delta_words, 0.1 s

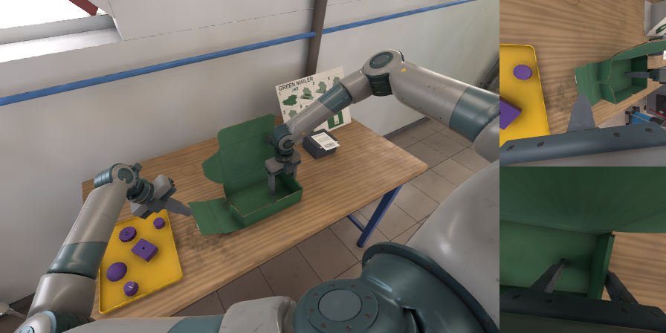R 111 740 636, 4 100 2, 88 -5 47, 85. L -226 642 453, 46 86 23, 76 -51 40, 0. Base. Camera 762, -2 70 72, 100 3 0

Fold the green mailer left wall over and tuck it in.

R left 5 down 8 near 1 tipright 1 L left 21 down 46 near 8 tipaway 3 tipright 6 open 1 B500500500
